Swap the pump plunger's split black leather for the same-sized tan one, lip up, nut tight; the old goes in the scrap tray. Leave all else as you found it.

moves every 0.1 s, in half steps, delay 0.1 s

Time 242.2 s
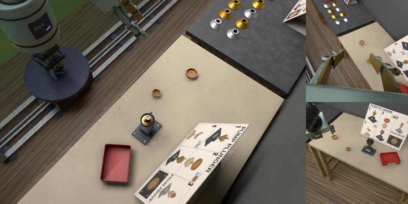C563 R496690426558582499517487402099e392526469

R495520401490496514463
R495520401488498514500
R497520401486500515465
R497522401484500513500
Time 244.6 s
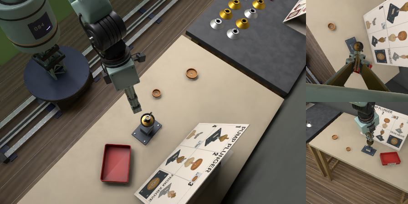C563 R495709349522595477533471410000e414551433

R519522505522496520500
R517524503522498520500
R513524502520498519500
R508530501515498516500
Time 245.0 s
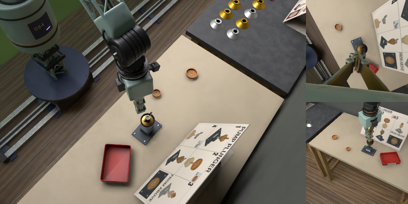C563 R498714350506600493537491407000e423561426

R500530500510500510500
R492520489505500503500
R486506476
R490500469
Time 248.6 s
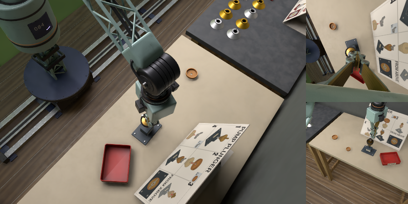C563 R511718340499600500545501411000e436582415

R515502548500498498500
R495502552
R480500548500498498500
R463496533
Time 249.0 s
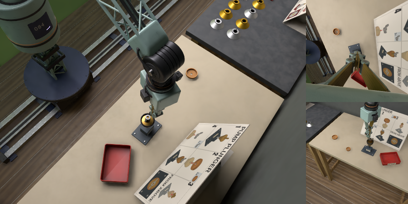C563 R512718349500600499546499411000e437579420

R452498517
R451498497502500502500
R454498482502498502500
R456498471
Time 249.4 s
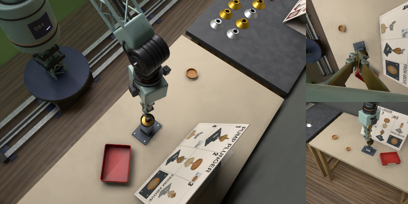C563 R502718351501600499548499412000e430570422

R461500464
R484502456
R507502450500498502500
R526500451
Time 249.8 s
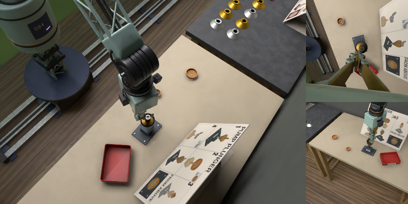C563 R497718343501600500548500412000e427571418

R535500459
R544502482498498500500
R550500505
R550498520
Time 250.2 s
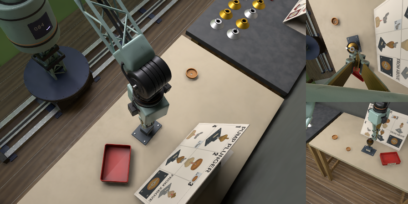C563 R505718337499600501550501413000e432580413

R545500526
R533502537500498498500
R520500545
R499502551500498498500
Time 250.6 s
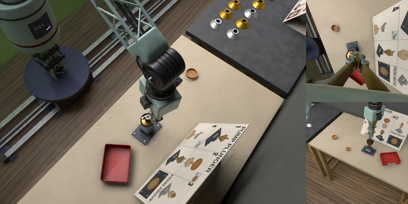C563 R514717345499600500550500414000e437581418

R480500548
R462496537
R453498523502498500500
R451498499
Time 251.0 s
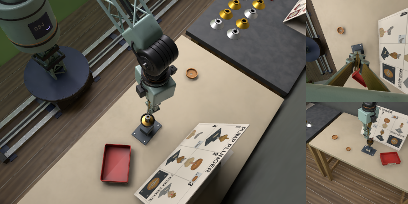C563 R508718352501600499551499414000e434574422

R454498480
R456500469
R461500464502498502500
R482500456
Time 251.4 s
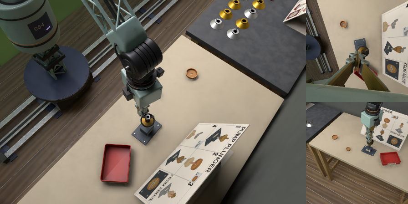C563 R499717349501600500552499415000e428570421

R505502450
R524502451498498502500
R533500458
R543500478
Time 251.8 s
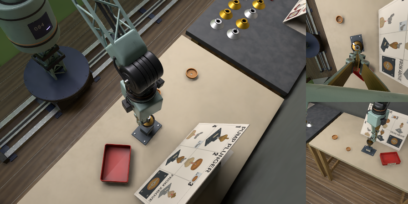C563 R500717339500600501554501416000e429575415

R549502501
R550500518498498498500
R545500526
R535500538
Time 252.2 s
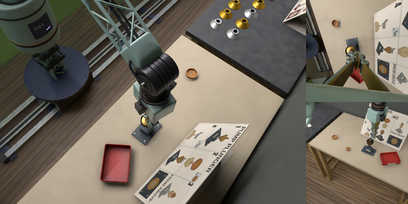C563 R510717339500600501554501416000e434582414

R526496542498498498500
R518486531
R508470511
R500460498
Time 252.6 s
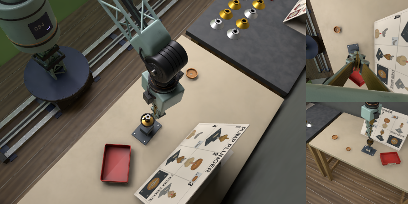C563 R515714346500600499555499417000e437579420

R493466497502500500540
R475480498
R460492495
R458498493
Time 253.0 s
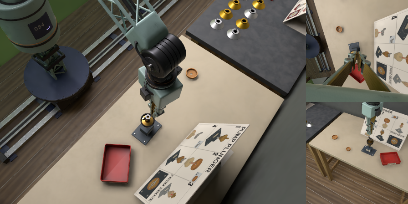C563 R511709346500600499555499417012e434576420

R467500496
R482500499
hold
R500500500
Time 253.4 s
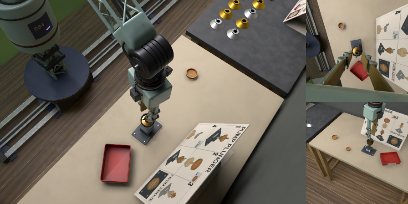C563 R505709345501600500555499417040e430572420

hold
R500504500500500500497
R502520500
R502538500
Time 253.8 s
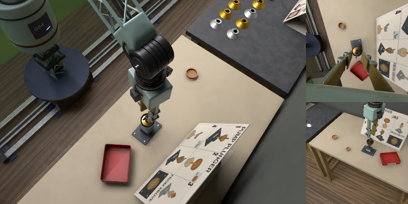C563 R505710345500600500555499417037e431573419

R502542500
R500532500
R500516500500500500500
hold
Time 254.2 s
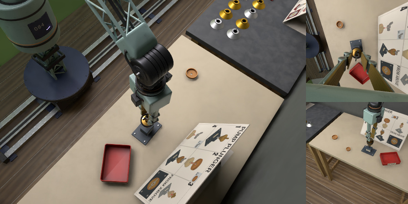C563 R506718345500600500555500417037e432576418

R498500500
R498500500500500500463
hold
hold
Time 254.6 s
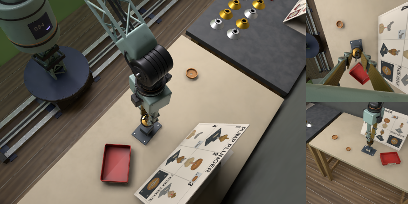C563 R505718345500600500555500417028e432576418

hold
hold
hold
R500500500500496500500
R500500500500466500500
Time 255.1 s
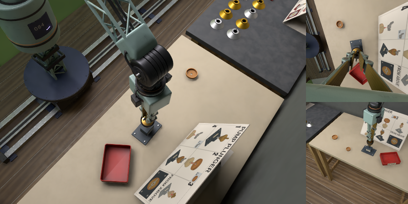C563 R505718345500600500555500417018e432576418

R500498500500434500500
R500498500500422500500
R500498500500420500500
R500498500500420500500
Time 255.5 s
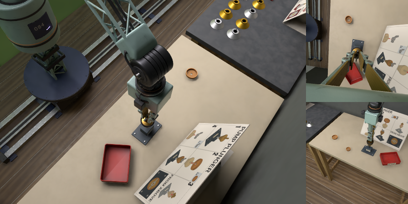C563 R505718345500600500588500452018e432576418

R500498500500420500500
R500498500500420500500
R500498500500418500500
R500498500500418500500
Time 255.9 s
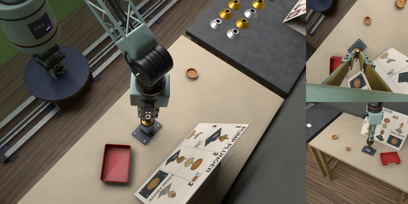C563 R505718345500600500600500504018e432576418

R500498500500420500500
R500498500500420500500
R500498500500420500500
R500498500500420500500
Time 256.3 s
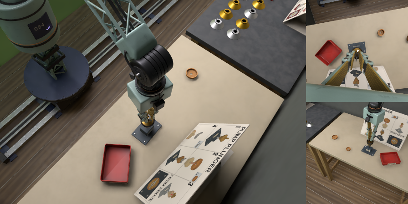C563 R505718345500600500578500562018e432576418

R500498500500420500500
R500498500500420500500
R500498500500420500500
R500498500500420500500
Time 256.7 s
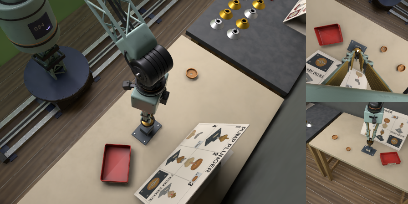C563 R505717345500600500528500596018e432576418

R500498500500420500500
R500498500500420500500
R500498500500420500500
R500498500500418500500
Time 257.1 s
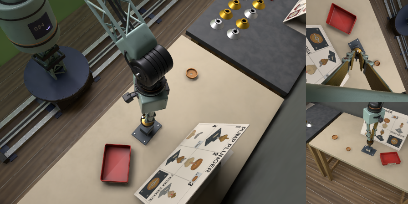C563 R505717345500600500460500591018e432576418

R500498500500420500500
R500498500500420500500
R500498500500420500500
R500500500500420500500
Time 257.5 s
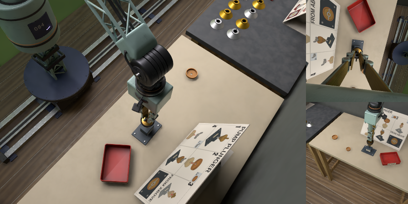C563 R506717345500600500418500557018e432576418

R500500500500426500500
R500500500500454500500
hold
R500500500500498500500
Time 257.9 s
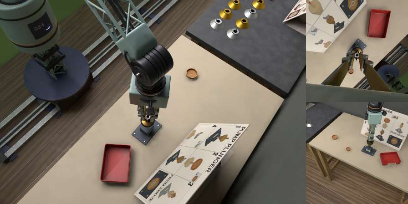C563 R506717345500600500401500510018e432576418

hold
hold
hold
R500496500
R500492500
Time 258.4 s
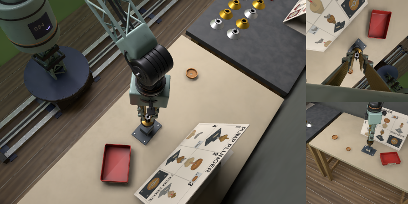C563 R506717345500600500400500509018e432576418

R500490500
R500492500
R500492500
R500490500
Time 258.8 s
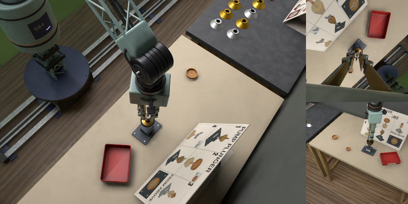C563 R505715345500600500400500509018e432575418

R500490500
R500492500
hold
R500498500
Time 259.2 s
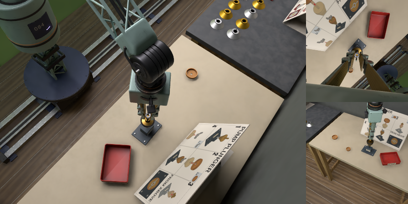C563 R505713345500600500400500509020e431574419

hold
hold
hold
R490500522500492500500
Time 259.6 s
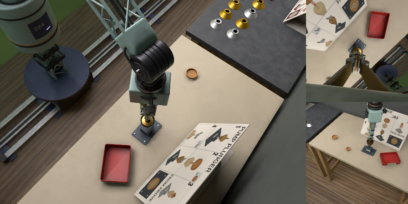C563 R505713345500600500400500509000e431574419

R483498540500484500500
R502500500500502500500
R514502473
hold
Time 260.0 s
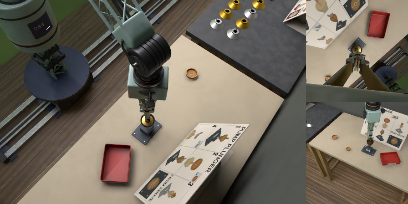C563 R505713346501600499400501507000e430571421

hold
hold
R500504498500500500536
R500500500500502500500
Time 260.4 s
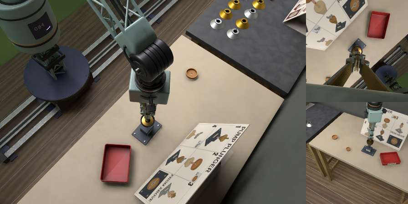C563 R505713345500600500400500508000e431573419

hold
hold
hold
hold
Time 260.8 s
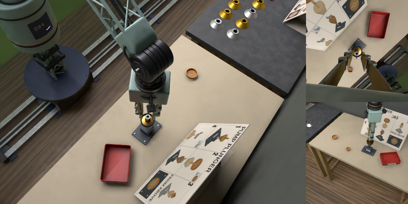C563 R505713345500600500400500509036e431574419

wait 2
R501510496
R503520495
R503524495
R502518498
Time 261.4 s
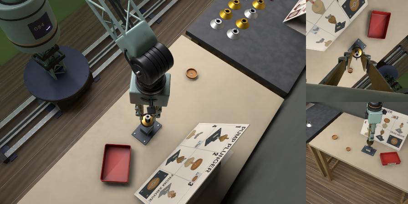C563 R506716345500600500400500509036e432575418

R500508498500500500500
hold
hold
R500500502500500500464
hold
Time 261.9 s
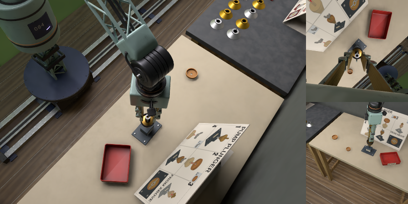C563 R506718344500600500400500509036e433576417

R500500500
hold
hold
hold
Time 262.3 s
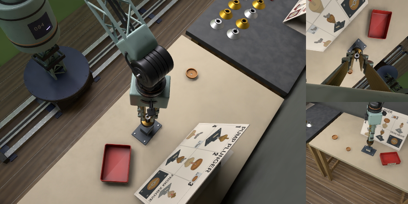C563 R505718345500600500400500509019e433577417

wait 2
R502496500
R502492500
R502488500
R502484500
R500500500
hold
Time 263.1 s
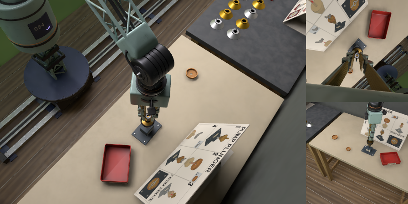C563 R506716345500600500400500509018e432576418

hold
hold
hold
hold
R502498500500500500540
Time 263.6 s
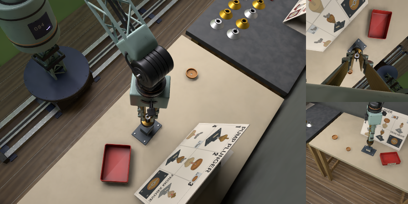C563 R505718345500600500400500508018e433577417

R502498500500500500540
R502498500500500500540
R500500500500500500534
hold
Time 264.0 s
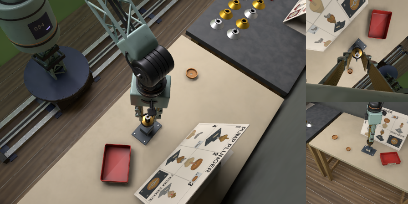C563 R506718345500600500400499508047e433577417

hold
R500498500500506500500
R500496500500522500500
R500494500500542500500
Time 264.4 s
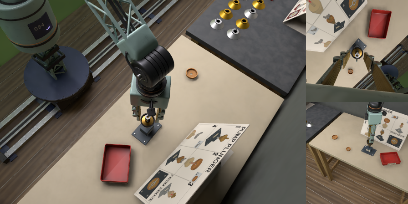C563 R506718344500600500401500512060e433577417

R500498500500562500500
R500500500500576500500
R500500500500580500500
R500500500500580500500
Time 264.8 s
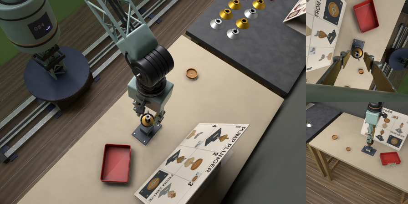C563 R506717345500600501419500559060e432576417

R500500500500580500500
R500500500500582500500
R498498500500582500500
R500500500500580502500
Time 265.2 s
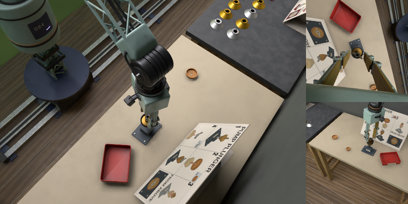C563 R506717345500600500476500597060e432576418

R500500500500580502500
R500502500500580500500
R500500500498580500500
R500500500500580500500
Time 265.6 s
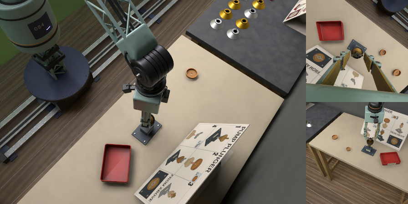C563 R505717345500600500530500595060e432576417

R500500500500580500500
R498498498500582500500
R502500500500582500500
R500500500500580500500
